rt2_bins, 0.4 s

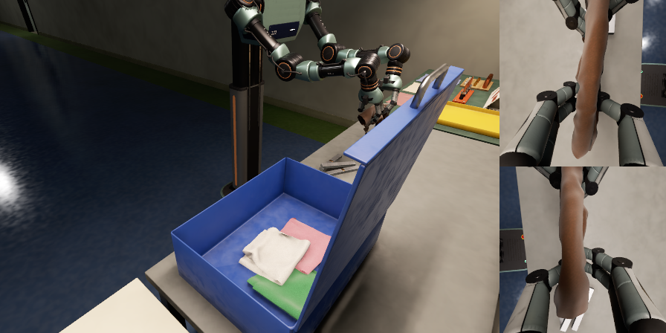R 646 -57 992, 11 38 -92, 99 -2 11, 0, tips 0 -9 143, 12 2 144, -12 2 144. L 646 47 993, 11 -39 -91, -99 -2 -11, 0, tips 0 12 142, 12 0 145, -12 1 144. Base. Camera 1045 -1198 1458, -58 61 -54, 73 69 0

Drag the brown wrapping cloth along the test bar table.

0 128 128 128 128 128 128 255 128 128 128 128 128 128 128 128 128 128 128 128 128 128 128 255 128 128 128 128 128 128 128 128 128 128 132 128
